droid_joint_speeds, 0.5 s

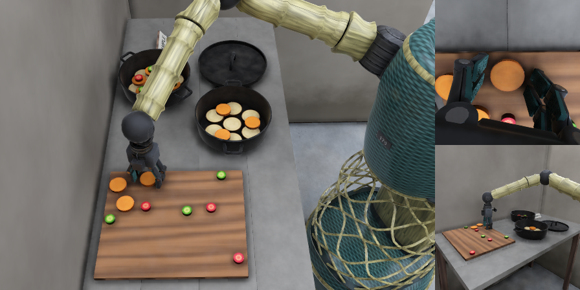R joints 113 37 51 87 -69 -68 -10, 846 -258 836, 0 -1 -100, -75 66 0, 69. Torso joints 538. Base. Camera 993 575 1993, -26 -57 -78, -91 42 0

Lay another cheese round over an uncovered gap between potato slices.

[0.00, 0.00, 0.00, 0.00, 0.00, 0.00, 0.00, 0.54, 0.000, 0.000, 0.000, 0.000]
